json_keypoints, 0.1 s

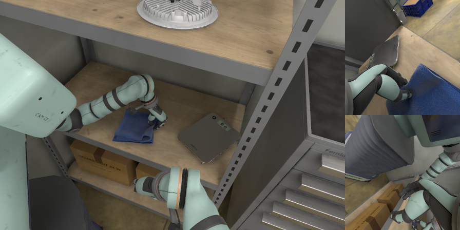R 418 -21 154, 29 19 -94, -74 67 -9, 41, tips 12 13 104, 18 66 105, 3 66 106. L 542 277 33, -19 15 -97, -79 57 24, 4, tips 13 -25 105, 20 -41 105, 3 -41 106. Camera 325 -264 752, 32 59 -74, 91 -42 6
{"right": {"points": [383.6, -44.0, 267.1, 440.2, -41.0, 157.1, 395.5, -0.5, 151.8], "thumb": [12.5, 12.6, 104.5], "index": [17.9, 65.9, 105.0], "middle": [3.2, 65.7, 105.5]}, "left": {"points": [564.8, 259.3, 149.4, 532.6, 283.6, 35.7, 551.4, 270.0, 30.0], "thumb": [12.9, -24.9, 105.4], "index": [20.0, -41.3, 105.2], "middle": [3.4, -41.3, 106.1]}}

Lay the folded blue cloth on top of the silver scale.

{"right": {"points": [383.6, -44.0, 266.9, 440.2, -41.1, 156.9, 395.5, -0.6, 151.6], "thumb": [12.6, 12.7, 104.5], "index": [17.9, 66.0, 105.0], "middle": [3.8, 65.8, 105.7]}, "left": {"points": [569.8, 256.1, 158.5, 539.1, 279.2, 44.4, 554.8, 267.7, 39.6], "thumb": [15.0, -53.4, 94.4], "index": [15.8, -27.7, 98.6], "middle": [4.0, -31.0, 100.9]}}
